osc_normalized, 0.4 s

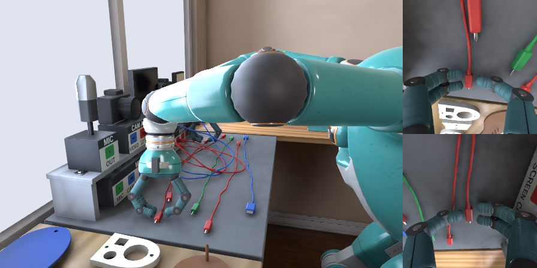R 592 -231 7, -1 -20 -98, 100 0 -1, 21, tips 0 -19 129, 12 19 131, -12 19 130. L 548 316 6, -3 19 -98, -99 -14 0, 20, tips 0 19 129, 12 -18 131, -12 -18 131. Base. Camera 308 833 346, 26 -93 -27, -96 -27 -1

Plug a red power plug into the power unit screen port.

[0.000, 0.002, -0.029, 0.000, 0.000, 0.000, 0.67, 0.000, 0.000, 0.000, 0.000, 0.000, 0.000, 0.000, 0.000, 0.000, 0.000, 0.000, -0.032, 0.000, 0.000, 0.000, 0.67, 0.000, 0.000, 0.000, 0.000, 0.000, 0.000, 0.000, 0.000, 0.000, 0.000, 0.000, 0.000]
